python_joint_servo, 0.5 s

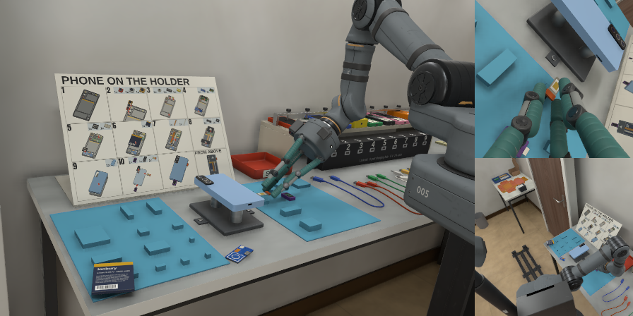R joints 101 -11 54 126 59 59 -106, 246 -385 38, 74 20 -64, 62 17 77, 21. Torso joints 746. Base. Camera 647 439 390, -34 -89 -30, -94 32 10
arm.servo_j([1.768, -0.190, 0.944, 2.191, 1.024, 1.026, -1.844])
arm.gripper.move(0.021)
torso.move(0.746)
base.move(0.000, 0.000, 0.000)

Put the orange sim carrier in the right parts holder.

arm.servo_j([1.774, -0.186, 0.955, 2.181, 1.008, 1.018, -1.840])
arm.gripper.move(0.018)
